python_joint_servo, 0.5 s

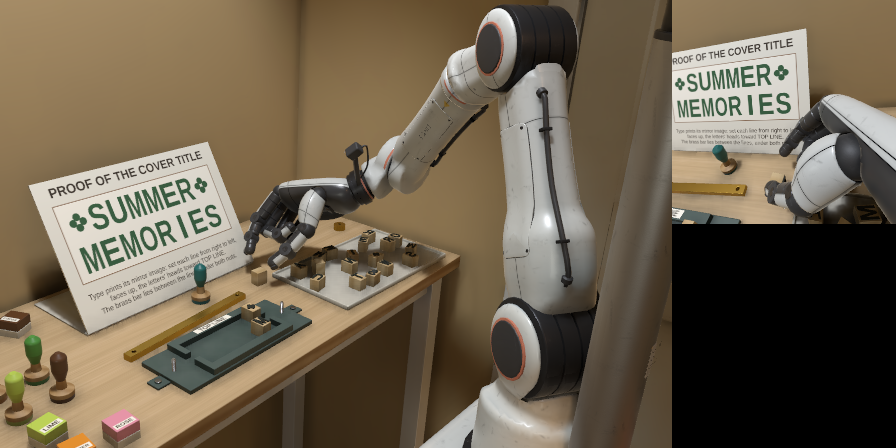R joints 31 18 114 58 65 -83, 618 -56 56, 7 71 -70, 100 -5 5, 24, tips 21 35 177, 22 99 178, 9 62 105, -14 57 94, -30 56 84. Torso joints 372. Base. Camera -209 731 571, 60 -71 -37, -75 -66 5
arm.servo_j([0.545, 0.311, 1.998, 1.012, 1.137, -1.446])
arm.gripper.move(0.024)
arm.move_thumb(0.021, 0.035, 0.177)
arm.move_index(0.022, 0.099, 0.178)
arm.move_middle(0.009, 0.062, 0.105)
arm.move_ring(-0.014, 0.057, 0.094)
arm.move_little(-0.030, 0.056, 0.084)
torso.move(0.372)
base.move(0.000, 0.000, 0.000)

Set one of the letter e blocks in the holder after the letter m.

arm.servo_j([0.541, 0.305, 2.030, 1.047, 1.112, -1.464])
arm.gripper.move(0.015)
arm.move_thumb(0.021, 0.042, 0.177)
arm.move_index(0.021, 0.092, 0.178)
arm.move_middle(0.009, 0.062, 0.106)
